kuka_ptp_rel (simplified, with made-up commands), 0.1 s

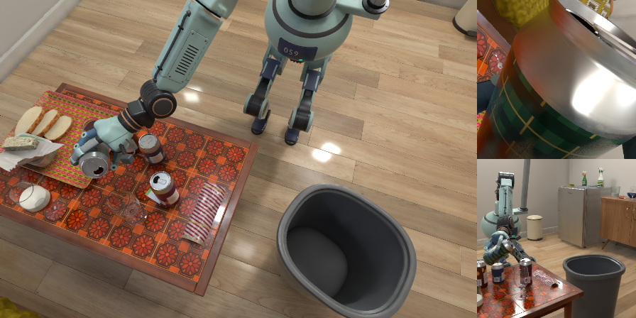R joints 24 54 68 27 -25 21, 741 -405 712, 75 -57 -34, -13 -63 76, 34, tips 0 -39 145, 15 9 143, -15 12 143. Torso joints 60. Camera 901 53 1338, -43 -13 -89, -33 94 3

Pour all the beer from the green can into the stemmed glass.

PTP_REL {A1 -0.10, A2 0.10, A3 -0.05, A4 0.82, A5 -0.35, A6 -0.60}
GRIP(19.3)
